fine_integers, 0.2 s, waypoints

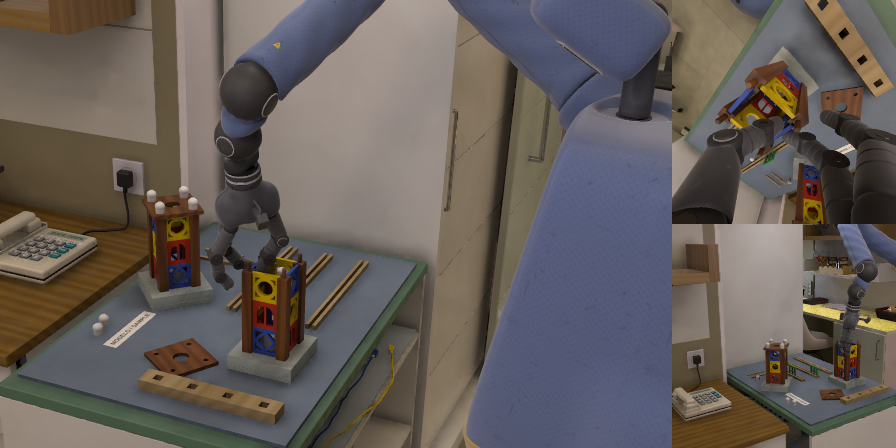R 677 -13 206, 5 -23 -97, 55 82 -16, 21, tips 0 -11 177, 15 57 178, -15 8 177. Base. Camera -287 1128 930, 53 -75 -39, -81 -58 4
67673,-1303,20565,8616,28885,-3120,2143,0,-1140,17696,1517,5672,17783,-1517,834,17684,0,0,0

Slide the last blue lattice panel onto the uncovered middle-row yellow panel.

67697,-1326,20562,8607,28929,-3002,3304,0,-1623,17690,1517,5689,17768,-1517,2244,17683,1,8,5
